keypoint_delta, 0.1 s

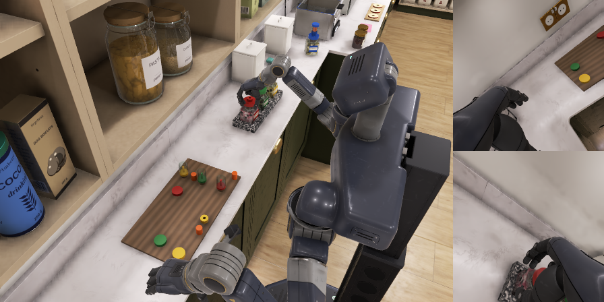R 92 884 1233, 0 100 1, -85 -1 52, 40, tips 15 19 124, 24 74 125, 6 74 125, -10 40 66, -21 39 59. L -102 787 387, 0 100 0, 90 0 -44, 96, tips 15 12 123, 21 -106 124, 4 -106 125, -13 -107 122, -28 -104 102. Base. Camera 1047, 0 68 73, 100 0 0

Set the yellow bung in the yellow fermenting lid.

R483508451498500503502500492t500501500i500500500m500500500r500500500l500500500 L500500500500501500500501500
